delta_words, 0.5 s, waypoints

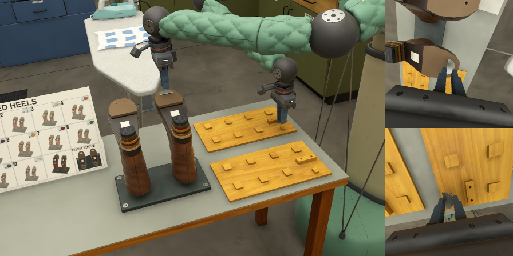R 291 824 1228, 1 100 0, -29 0 96, 21. L -129 580 1109, 1 100 0, -29 0 96, 13. Base. Camera 886, -4 57 82, 100 7 0

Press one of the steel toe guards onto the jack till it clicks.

R left 95 up 118 near 28 tipaway 0 close 10 L right 89 up 93 near 60 tipaway 0 open 57 B500500500
